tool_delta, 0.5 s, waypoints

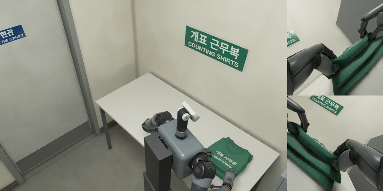R 569 1603 945, 38 68 63, 37 -73 57, 4, tips 18 41 121, 25 61 124, 6 61 124, -13 57 121. L 450 1603 1093, 72 67 18, -65 74 -15, 4, tips 18 -41 121, 25 -62 125, 6 -61 125, -14 -58 122. Base. Camera 1668, -2 65 76, 100 4 0

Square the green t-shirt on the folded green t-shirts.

R501503496500500500496t502521491i499482494m500490496r500498500 L501497496500500500496t502478490i499518493m500509497r500504499 B500500500
